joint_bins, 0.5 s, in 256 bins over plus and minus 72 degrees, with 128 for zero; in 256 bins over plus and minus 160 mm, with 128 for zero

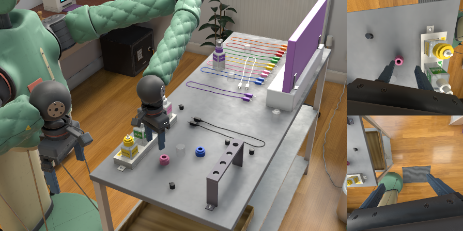R joints 110 82 -85 128 107 -107 49, 523 -444 287, 0 0 -100, 0 -100 0, 110. L joints 106 25 -107 120 98 -75 -27, 588 -52 90, 0 0 -100, -87 49 0, 53. Torso joints 569. Base. Camera 1051 -1091 998, -29 76 -58, 95 32 -4

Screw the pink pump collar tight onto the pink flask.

128 128 128 128 128 128 128 255 124 128 123 124 123 133 179 123 129 128 128 128
